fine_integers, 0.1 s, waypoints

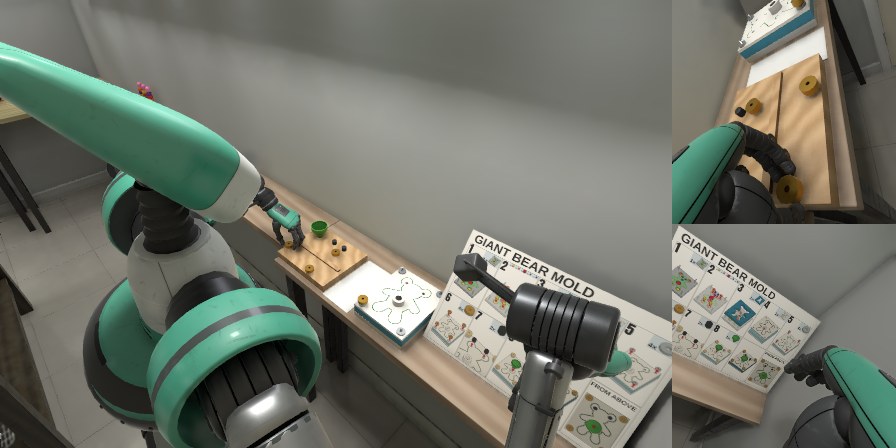R 338 -400 369, 0 0 -100, 100 0 0, 96, tips 15 -12 123, 21 106 124, 4 106 125, -13 107 122, -28 104 102. L 351 394 40, 0 1 -100, -58 82 1, 28, tips 15 -26 125, 24 -69 125, 7 -69 125, -10 -40 66, -22 -40 59. Base. Camera -12 -479 810, 42 68 -60, 83 -55 -3
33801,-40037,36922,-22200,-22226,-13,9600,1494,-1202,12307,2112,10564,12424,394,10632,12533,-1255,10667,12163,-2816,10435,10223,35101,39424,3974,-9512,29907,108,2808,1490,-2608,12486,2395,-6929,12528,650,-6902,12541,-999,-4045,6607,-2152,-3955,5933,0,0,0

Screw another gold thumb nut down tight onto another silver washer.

33816,-40085,36949,-22201,-22235,-18,9600,1492,-1200,12307,2113,10562,12425,393,10631,12533,-1256,10666,12164,-2816,10434,10224,35119,39424,3988,-9507,29889,20,683,1491,-3257,12487,2350,-6446,12534,650,-6315,12542,-1001,-4045,6616,-2091,-3962,5876,9,-17,0
